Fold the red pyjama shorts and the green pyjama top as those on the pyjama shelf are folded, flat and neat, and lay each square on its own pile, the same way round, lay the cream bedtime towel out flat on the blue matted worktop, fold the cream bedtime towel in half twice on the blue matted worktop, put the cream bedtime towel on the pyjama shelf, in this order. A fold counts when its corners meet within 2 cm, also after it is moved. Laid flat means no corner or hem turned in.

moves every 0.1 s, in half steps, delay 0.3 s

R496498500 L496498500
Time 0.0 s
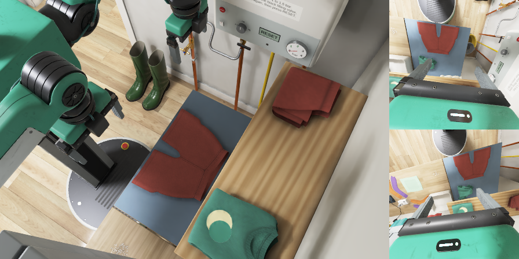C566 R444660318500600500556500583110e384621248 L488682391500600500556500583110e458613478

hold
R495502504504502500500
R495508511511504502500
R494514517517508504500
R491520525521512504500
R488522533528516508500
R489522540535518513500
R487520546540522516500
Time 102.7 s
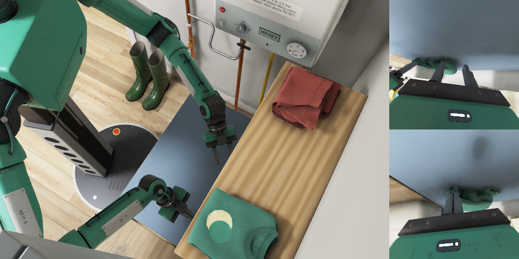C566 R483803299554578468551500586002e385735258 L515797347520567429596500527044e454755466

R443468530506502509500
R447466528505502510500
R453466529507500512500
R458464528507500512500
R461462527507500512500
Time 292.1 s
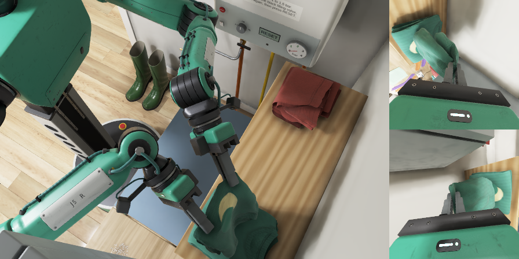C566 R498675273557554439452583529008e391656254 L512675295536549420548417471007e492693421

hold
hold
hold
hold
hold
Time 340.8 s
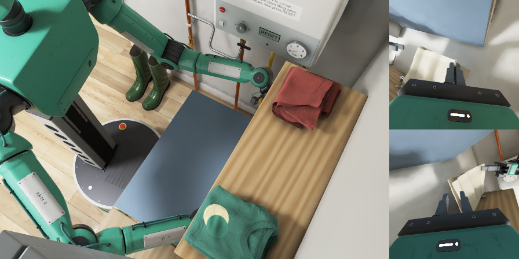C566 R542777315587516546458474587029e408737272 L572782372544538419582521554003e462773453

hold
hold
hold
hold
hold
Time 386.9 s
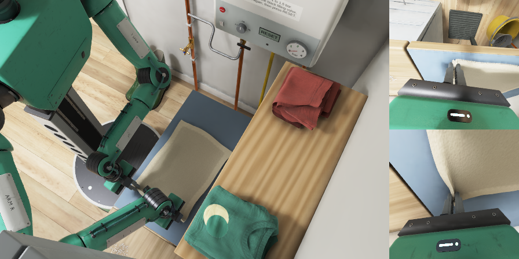C566 R471811300523597494556492583006e392712257 L429811327536592484556492582005e450759420

R508452517492500505500 L506452516492498505500
R510456518492500505500 L509456520495500504500
R513458525492500505500 L514458523495500504500
R518460528495500504500e538482515 L518462528492500505500
R520462532495500504500 L522462533492500505500
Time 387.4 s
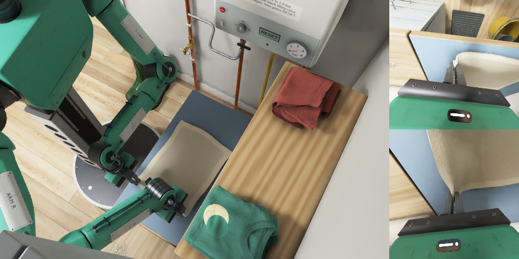C566 R473800303520597489556498583006e396708258 L432800331532593480556498583005e455758424

R524462537492500505500 L523462538493500503500
R524466541492500505500 L525466542495500504500
R526472541492500505500 L527472543494500506500e531490548
R528476542492500505500 L528476542492500505500
R530478545492500505500 L529478544493500503500
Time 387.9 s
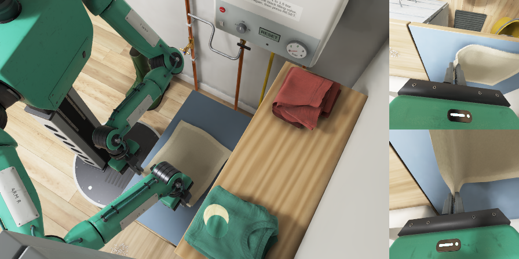C566 R479789312515597483555506583006e407703263 L437788339528592474556506582005e463757436

R531480548493500503500e554494542 L531482548495500504500
R532482551493500503500e555496547 L532484551494500506500
R530488550494500506500e553502550 L532488551494500506500
R532492551494500506500e549502550 L533492552492500505500
R533496549493500503500e548504554 L533498552493500503500
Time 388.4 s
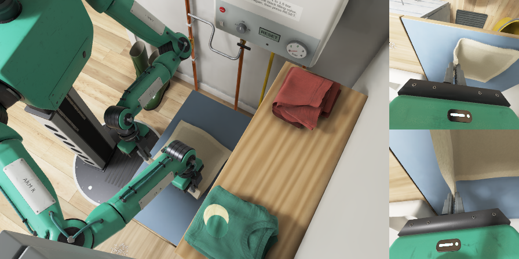C566 R486784322512597477555513582006e418702271 L445783349525592469556512582005e469755448

R531500548493500503500e548508559 L532502551493500503500
R531504548493500503500e543510558 L533506549494500506500
R531508548493500503500e543512563 L533508549494500506500
R529510547492500505500e539514565 L531508548492498505500
R527512543492500505500e534510562 L528512546493500503500
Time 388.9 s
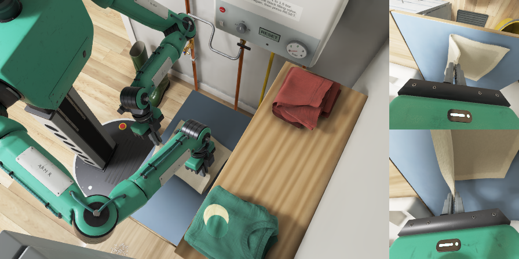C566 R495782334508595471555520581006e431703284 L454781363521591464556519581005e472752468

R524514541493500503500 L527516543495500504500
R525516539493500503500 L526520541494500506500
R524522537493500503500 L524524537492500505500
R522526536493500503500 L524530537493500503500
R518530531493500503500 L522532533493500503500
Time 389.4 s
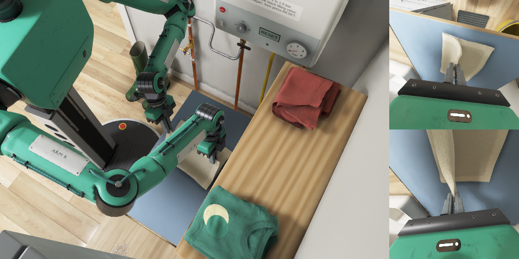C566 R503786347504594465554527580006e441705300 L463785376518589458555526580005e472748488

R515530524493500503500 L516532527494500506500
R511532519495498504500 L512534522494500506500
R508534517495498504500 L510536518495500504500
R508534514493500503500 L508536514493500503500e490492522
R507536512492500505500 L508538514492500505500
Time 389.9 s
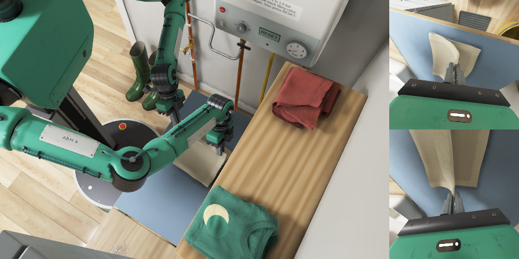C566 R509793356500591460553534578006e446711317 L469792385514587453553534578005e468744503

R505538508492500505500 L504542512492500505500
R501538506493500503500 L502540508495500504500
R499522502 L499524502
hold
hold
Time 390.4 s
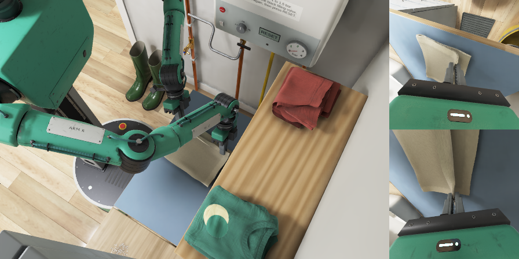C566 R512804360496589454551541576006e447718332 L472803389510584447552541575005e464743509

hold
hold
R497498501
hold
R495500497 L498500496
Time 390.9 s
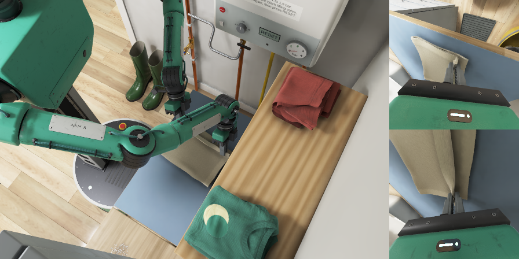C566 R512807360496588453551542575006e446720335 L472806389509584447551542575005e463743510

hold
hold
hold
R497498498500500500503 L497498498500500500503
R496498495503500499509 L495498497501500498509
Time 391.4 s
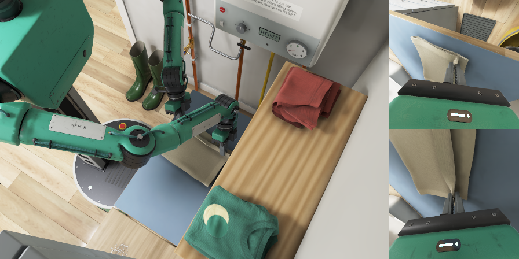C566 R512807360496588453551542575006e446720335 L473807389509584447551542575005e463743509

L493498496
R496496495504500498507 L493498496504500498508
hold
R496498500502500497500e502494497 L498498499504500498500
R500500504506500494500 L501500503506500494500
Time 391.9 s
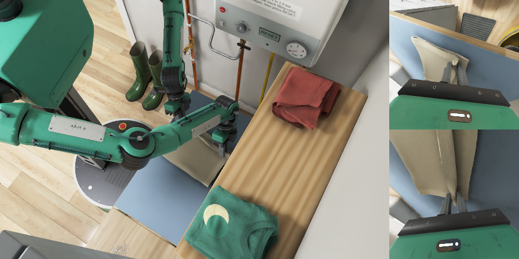C566 R512807359496589454551541575015e446720333 L472806389510584447552541575014e463744509

R503498507512500493500 L503500507510500492500
R507498512515500491500 L506498513513500491500
R511500519514500490500 L510498518513500491500
R512500522514500490500 L512498522513500491500
R511500524514500490500 L514498523513500491500
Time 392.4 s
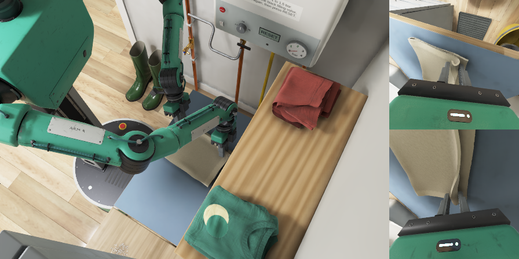C566 R513807360499591459552535578022e446719329 L473807389513587452553535577022e464745507

R510500518515500491500 L511498519513500491500
R508498514514500492504 L509498515513500491504
R503486507512496493500 L505488510510504495500
R497474505508490495507 L505476508508510498506
R495460504505488496500e502476471 L503460507507512500500e527470498
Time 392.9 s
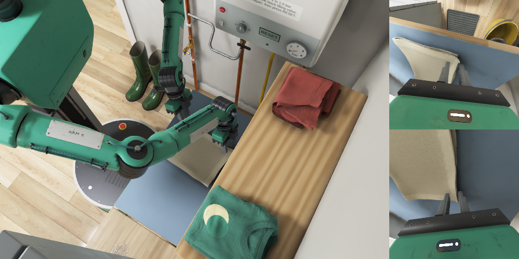C566 R516807366508595471555520581022e445720326 L476807395520590462555522581022e465743507

R495454504505490496500e502472471 L501452506506512502500
R494466501504494498500 L501466503504508500500
R496486500
hold
hold
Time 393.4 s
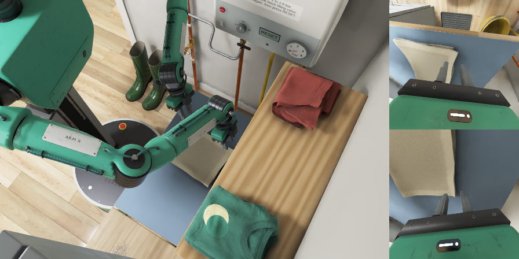C566 R517799368515597479549511587030e445715318 L478798398519593468562514577029e471737507

B500499500
R496498500 B496492500
B488479500
B481465500
B476457500
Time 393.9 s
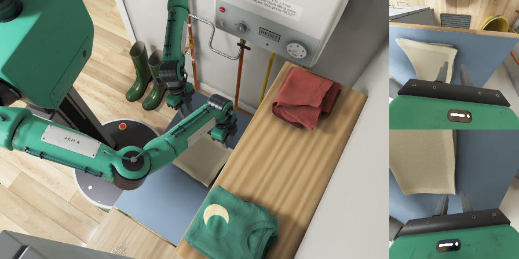C566 R516799368514597480548511587030e445715317 L478798398519593468563514576029e471737507

B475455500
B478460500
B485471500
B493486500
L507502507
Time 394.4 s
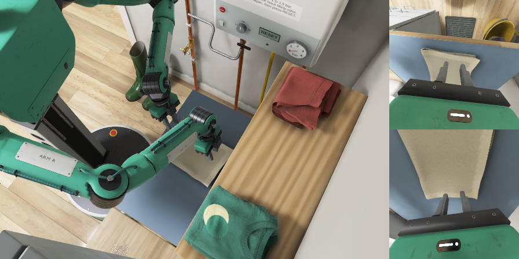C566 R500798354515597480548511587030e429714304 L461798384519593468563513576029e455738494

hold
hold
hold
hold
hold
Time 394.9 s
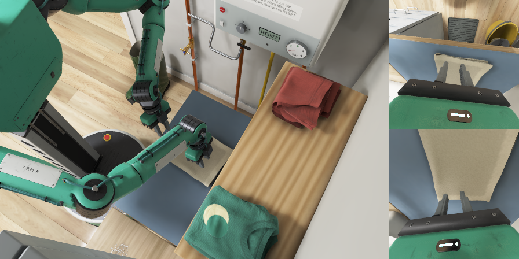C566 R494799350514597480548511587030e423715300 L456798379518593468563514577029e448737489

hold
hold
hold
R482492498500488500503 L501492506503512499503
R468486498500474500505 L506488513505526496505
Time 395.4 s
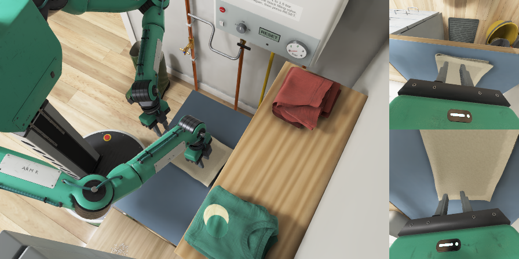C566 R494799349514597480548511587030e422715299 L455798379519593468563514576029e448737489

R462484500500468500500 L509486515506532494500
R464488501502468501500 L509488515507532497500
R466490505502470501500 L509490515507530497500
R466490505500470500505 L509492515507530497505
R466492505500468500500e495486478 L509492515507532497500
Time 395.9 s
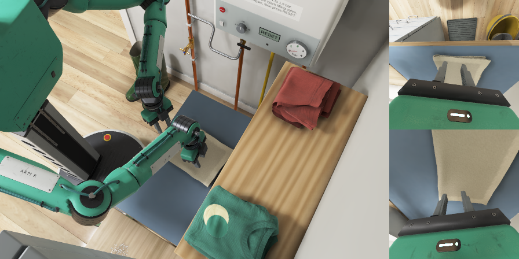C566 R489797349517597482535511593035e421713293 L457796381516593468574510567034e450733491

R465492506502468501500 L509492513507532497500
R466492509501470503500 L506496513507530497500
R466496512501470503504 L508496514507530497504
R470496514500470500500 L510496514505532496500
R470496514500468500500 L510496511505532496500
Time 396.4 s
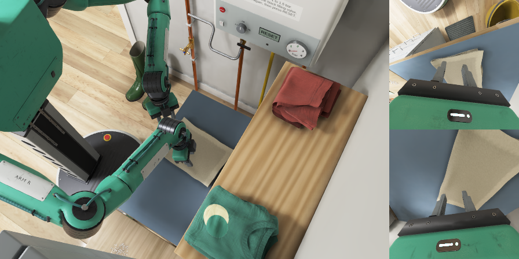C566 R480795351521597489503511599040e418709284 L460795386509595470591504540039e453725494

R470498517500466500500 L507498512505532496500
R470500517499466502500 L509500513504534493500
R470500517497466501500e503490499 L510502511504534493500
R469502518497466501503e504488500 L511502509504534493503
R469504518497466501500 L515504507503534492500e512484496
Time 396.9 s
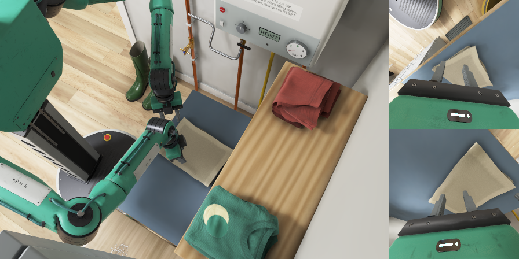C566 R473794355523597495477511597044e417709282 L463794389505596473599499515043e454722495

R468506520499466502500 L513506506503534492500
R470504521500466500500 L513506506504534493500
R470506521498466499500 L513508506504534493500
R470508521497466501500 L515508502504534493500
R471510524497464501503 L517510504504534493503
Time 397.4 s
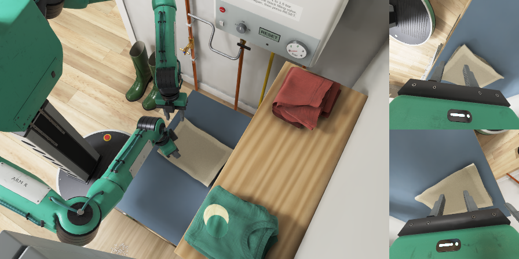C566 R465796360523597500447513584047e418707281 L467796392503597475598492483046e456718495

R469512526497464501500 L517512504503534492500
R471512524500468500500e508496514 L515512502502532494500
R481506514500480500500e505498510 L506506502502520497500
R492500505e502498504 L500502500501508498500
hold
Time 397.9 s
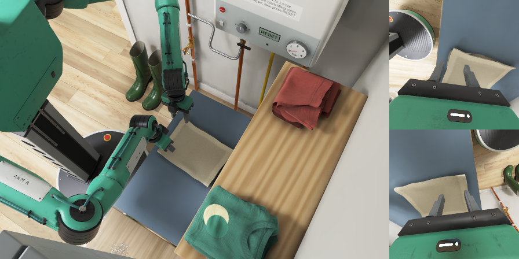C566 R458798366522597505423514562050e419707283 L472799393502597477587487452049e458716493

hold
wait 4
R497498498 L497496498
hold
R497498498
hold
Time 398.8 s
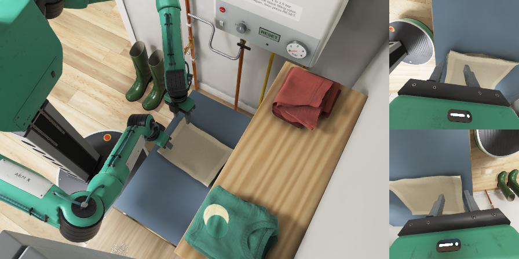C566 R456799368521597507418514555050e420706284 L473800393501597478582486444049e459716492

hold
R497508498 L497508501
R496520500 L497518501
R497524501 L496524500
R497524501 L496522500
R496524500 L497522501
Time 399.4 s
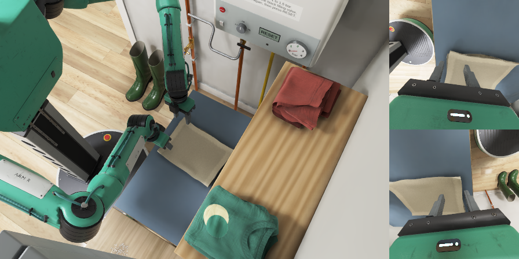C566 R456801368521597507418514555050e419706284 L473801393501598478582486444049e459716492

R494524501 L497522501
R496522502 L497522501
R497520501 L497520501
R497512498 L497512501
hold
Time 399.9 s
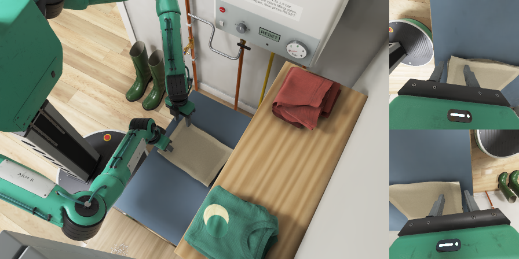C566 R456808368521597507418514555050e419711286 L472808394501598478582486444049e458719491

hold
R497498501
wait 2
R496498495 L495498497
R494498494 L493498493
R493498493 L492498490
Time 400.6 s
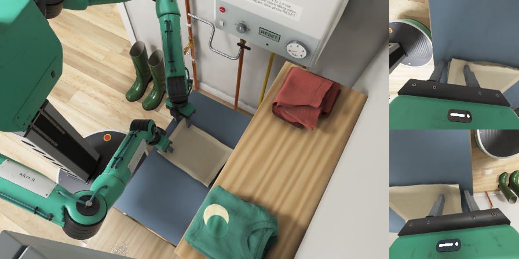C566 R455810369521597507418514555050e418713287 L472810394501597478582486445049e458721491

R493498493 L492498490
R494498491 L492498490
R494498491 L492498490
hold
hold
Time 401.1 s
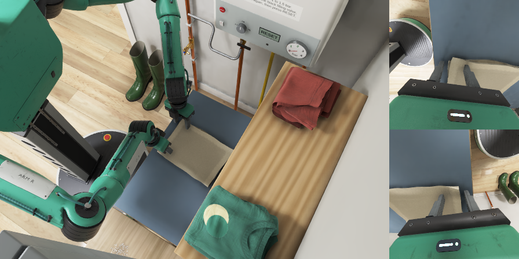C566 R454810367521597507418514555050e418713285 L471810392502597478582486445049e458722489

hold
R497500498 L493500496
R495500497500500500495 L493500493500500500495
R496500495498500499500 L494500494499500497500
R499500494498500496495 L499500494498500496495
R500500496498500496500 L500500496498500496500
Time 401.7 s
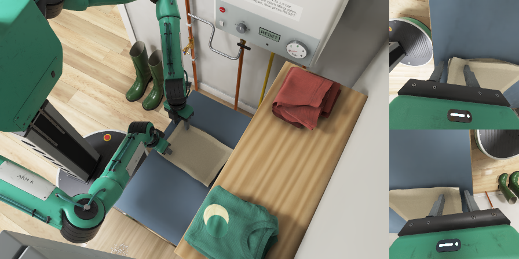C566 R454810366521597507418514555050e417713285 L471810391501597478582486445049e458722489

R502500497498500496493e504496505 L503500495498500496494
R503502495498500496500e504496505 L503502495498500496500
R503502495498500496495 L503502495498500496493
R504502493 L506502494498500496500
R506502494498500496494 L506502494498500496494
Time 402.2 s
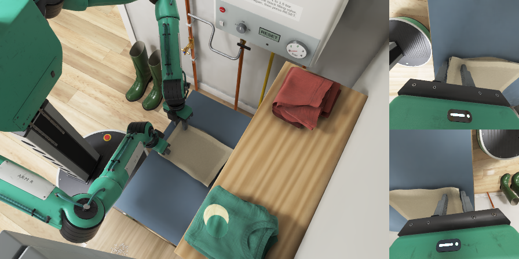C566 R455810366524597505418517555033e418713285 L471810390504597476582483445034e458723489

R507502493 L507502493
R506502494498500496494 L507502493498500496494
R507502493498500496500 L507502493
R506502494498500496494 L506502494498500496494
R506502494498500496500 L506502494498500496500
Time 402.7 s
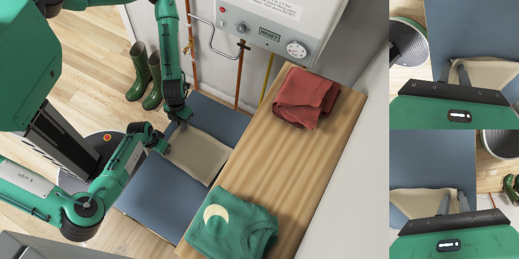C566 R455810365526597504419520555023e418713285 L472810389506597475581481445022e458723488

R503502495498500496494 L506502494498500496493
R506502494 L506504494498500496500
R503502495498500496495 L505504496498500496495
R503502495498500496495 L504504498498500496495
L502504497498500496495
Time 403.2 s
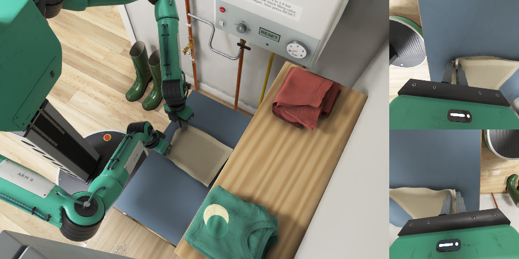C566 R457811364529596502419523554010e418713286 L473810388509596473581477445010e458723488

R500502496498500499500
hold
hold
R493494500 L493496503
R484488506498502499500 L487488509498500499500
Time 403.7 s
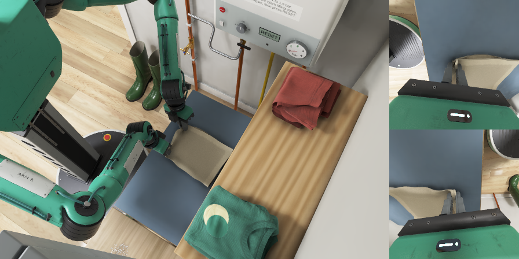C566 R457811364531595501420526554008e418713286 L474810388511595471580474446010e457724489

R478484512497500498500 L480484513
R472482518498500496500 L473482516499500497500
R468482520e505496510 L468482520498500496500e492488521
R462484523499500497500e506498513 L464484522498500496500
R459486526498500496500e506504516 L459486526498500496500
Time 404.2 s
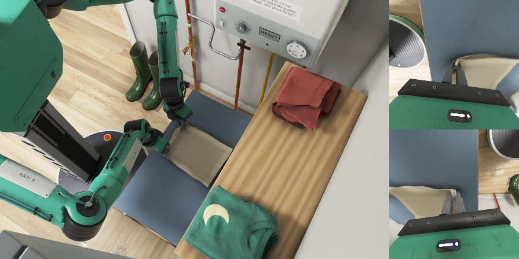C566 R455809365532595499420527554008e418713286 L472809389512595471580473446009e456723492

R454490528498500496500e506510520 L456488529498500496500
R457490527498500496500 L457490527498500496500
R459488524498500496500 L459488524498500496500
R467486519498500496500 L467486519498500496500
R477484514498500496500 L478484512498500496500
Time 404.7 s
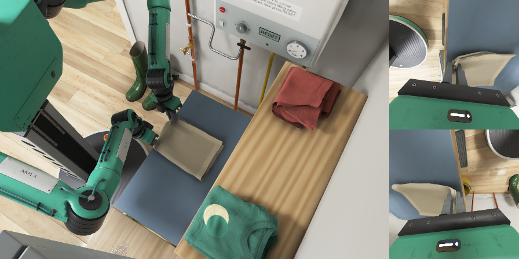C566 R446805371535594498421530554008e420713290 L462805396515594469579470447009e452720500

R488480507500500500500 L490480505500500500500
R496476500503500507500 L496476500504500505500
R500470496505500508500 L499470497507500507500
R500466496505500508500 L502466497506500509500
R500462496505500508500e504468483 L502462497506500509500
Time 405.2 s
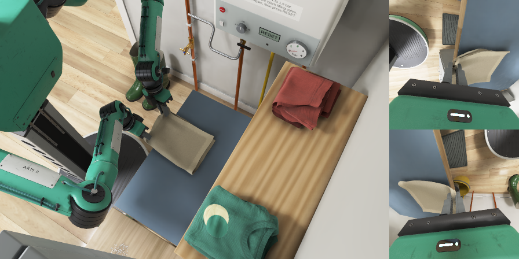C566 R439801376537593496422533553008e421714293 L455801401517593467578467447009e448718505

R502462497506500506500 L502462497505500508500
R502474497504500505500 L499474497
L498490499
hold
hold
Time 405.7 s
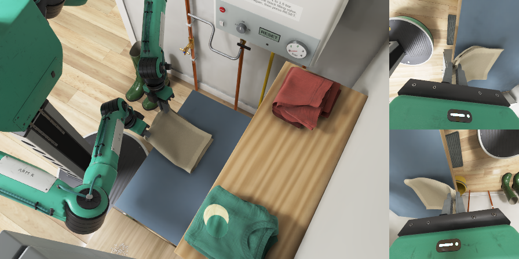C566 R440792375530595501420525555008e421707288 L456792400510595472580476446009e451714504

hold
R511484490 L511484490
R525470480 L525470480502500501500
R531466474502500501500 L531466474
R531468474 L531466474502500501500
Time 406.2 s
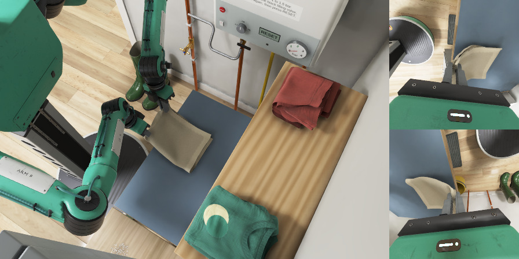C566 R440792375529596501420524555008e421707288 L456791400510595472580476446009e451714504

R531466477502498501500 L531466477
R529468476 L531466477502500501500
R532468475501500503500 L529468476e523486475
R532468475 L532468475502500501500
R534468472 L535468475
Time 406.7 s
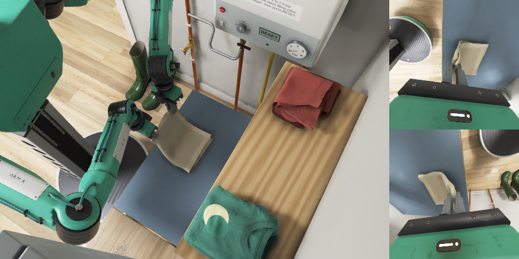C566 R449783369528596502419523554008e420700283 L465783394509596473581477445009e456711500

R533468474502500501500e495470482 L533470474502500501500
R533468474 L533468474
R533470474502500501500 L533468474502500501500
R533470474 L533470474
R534470472501500503500 L536470473502500501500
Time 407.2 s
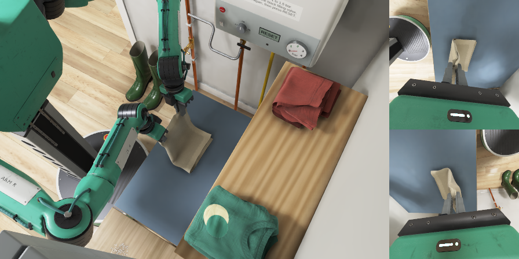C566 R459775363527596503419521555008e419693278 L475775387507596474581479445009e461708493

R534470472 L536470473
R535470470502500501500 L536470473502500501500
R537470471502500501500 L536470473
R534474472 L533472474501498503500
R521484482 L521482482
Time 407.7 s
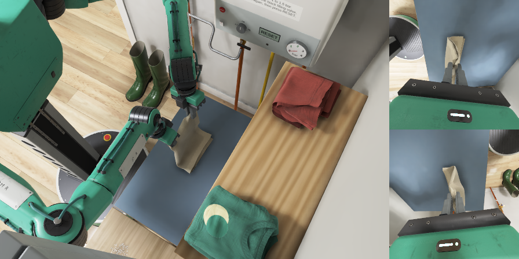C566 R468767356525597504418519555008e417687274 L485767380506597475581481445009e466706486

R504492493 L506492494500500500500
L497498501
hold
hold
hold
